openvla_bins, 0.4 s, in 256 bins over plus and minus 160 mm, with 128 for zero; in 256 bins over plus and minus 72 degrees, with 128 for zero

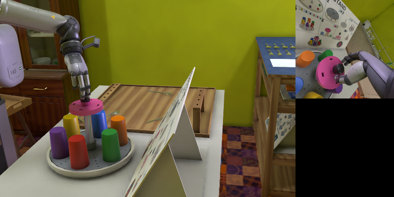R -188 -17 958, 3 93 36, 34 33 -88, 41, tips 12 13 104, 20 66 105, 5 66 105, -8 34 55. Base. Camera 1336, -4 -93 -37

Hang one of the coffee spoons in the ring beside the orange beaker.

127 108 120 128 128 128 133 128 128 128 128 128 128 128 128 128 128 128 128 128 128 128
